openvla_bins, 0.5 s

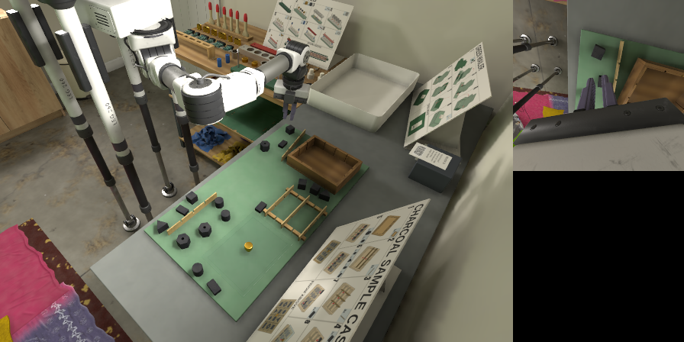R 113 -195 1040, -3 69 73, 96 22 -18, 13. Base. Camera 1526, 2 -69 -72

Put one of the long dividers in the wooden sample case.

144 183 115 128 163 163 31 128 128 128
